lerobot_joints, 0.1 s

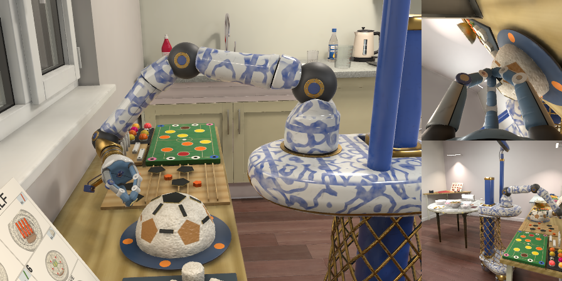R joints 15 74 9 66 46 92 100, 529 122 97, -38 87 -31, -76 -48 -43, 1, tips 0 -8 147, 9 4 147, -7 4 148. Torso joints 576. Base. Camera 352 1041 536, -2 -95 -31, -100 3 -2
{"j1.pos": 15.0, "j2.pos": 74.1, "j3.pos": 9.4, "j4.pos": 65.8, "j5.pos": 45.8, "j6.pos": 92.1, "j7.pos": 99.6, "grip.pos": 0, "thumb_x.pos": 0.0, "thumb_y.pos": -7.8, "thumb_z.pos": 146.7, "index_x.pos": 8.7, "index_y.pos": 3.9, "index_z.pos": 146.9, "middle_x.pos": -6.8, "middle_y.pos": 3.5, "middle_z.pos": 147.7, "t1.pos": 576.5, "forward.pos": 0.0, "left.pos": 0.0, "turn_left.pos": 0.0}

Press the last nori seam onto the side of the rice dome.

{"j1.pos": 11.8, "j2.pos": 77.5, "j3.pos": 10.2, "j4.pos": 60.9, "j5.pos": 44.5, "j6.pos": 94.2, "j7.pos": 100.5, "grip.pos": 0, "thumb_x.pos": 0.0, "thumb_y.pos": -5.7, "thumb_z.pos": 145.8, "index_x.pos": 4.6, "index_y.pos": 2.3, "index_z.pos": 145.3, "middle_x.pos": -2.0, "middle_y.pos": 1.0, "middle_z.pos": 145.0, "t1.pos": 576.5, "forward.pos": 0.0, "left.pos": 0.1, "turn_left.pos": 0.0}
